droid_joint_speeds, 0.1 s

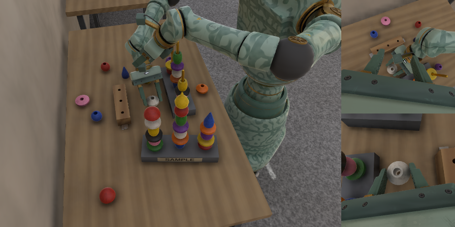R joints 86 11 -90 61 126 -60 -37, 592 60 57, -1 64 -77, 100 0 -1, 49. L joints 120 32 -104 97 105 -55 36, 611 45 260, 44 -46 -77, -73 -68 0, 60. Torso joints 245. Base. Camera 768 720 826, -22 -58 -78, -93 36 0

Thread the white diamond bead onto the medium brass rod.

[0.56, 0.60, -0.41, 1.23, -0.64, 0.60, 1.40, 0.58, -0.07, -0.14, 0.15, -0.43, 0.34, -0.14, -0.46, 0.46, 0.001, 0.000, 0.000, 0.00]
